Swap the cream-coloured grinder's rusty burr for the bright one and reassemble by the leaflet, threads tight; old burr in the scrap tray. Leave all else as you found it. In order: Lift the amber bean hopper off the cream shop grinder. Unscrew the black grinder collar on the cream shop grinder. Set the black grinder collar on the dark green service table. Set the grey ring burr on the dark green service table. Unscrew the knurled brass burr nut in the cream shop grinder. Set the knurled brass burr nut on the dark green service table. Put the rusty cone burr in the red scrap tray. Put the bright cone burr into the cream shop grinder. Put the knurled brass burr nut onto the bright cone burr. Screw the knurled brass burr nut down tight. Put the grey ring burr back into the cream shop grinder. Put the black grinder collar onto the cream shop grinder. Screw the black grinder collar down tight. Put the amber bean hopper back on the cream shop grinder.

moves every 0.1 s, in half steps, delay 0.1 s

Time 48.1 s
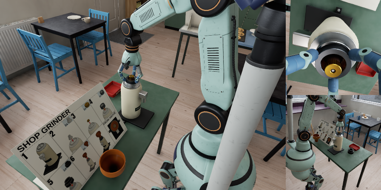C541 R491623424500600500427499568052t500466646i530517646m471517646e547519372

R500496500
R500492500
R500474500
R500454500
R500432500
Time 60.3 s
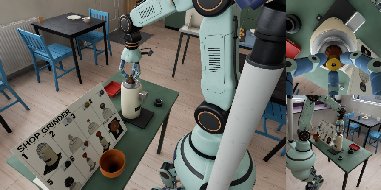C541 R491619424500600500461500408026t500479645i519510646m482511646e548519371

R500500500500612500500m498501501
R500500500500612500500i501501500
R500500500500612500500
R500500500500612500500
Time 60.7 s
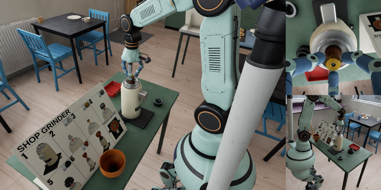C541 R491619424500600500405500468031t500476646i520512647m479512647e548519371

R500500500502612499500
R500500500502612499500
R500500500500612500500
R500500500501614502500
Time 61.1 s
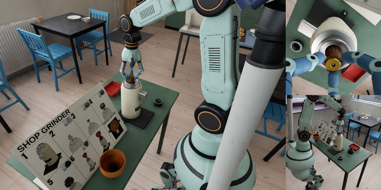C541 R491619424500600500413500550032t500476646i521512646m479512647e548519371

R501500502501612502500t500499500
R500500500500610500500
R500500500500612500500
R500500500502612499500
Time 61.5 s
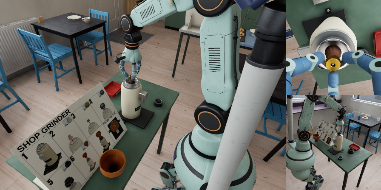C541 R491619424500600500481500598033t500475646i521512646m479512647e548519371

R500500500502612499500
R500500500501612502500
R500500500501612502500
R502500499500604500500
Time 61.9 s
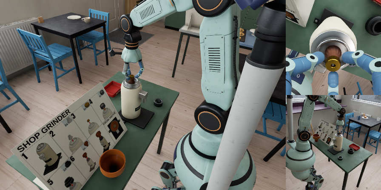C541 R491619424500600500561500579033t500475646i521512646m479512647e548519371

R500500500500566500500
hold
hold
hold
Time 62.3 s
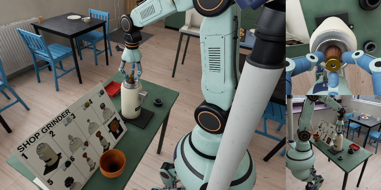C541 R491619424500600500592501540033t500475646i521512646m479512647e548519371

hold
hold
R500502500
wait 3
R502500499502516499500t500505500i496498500m505498500
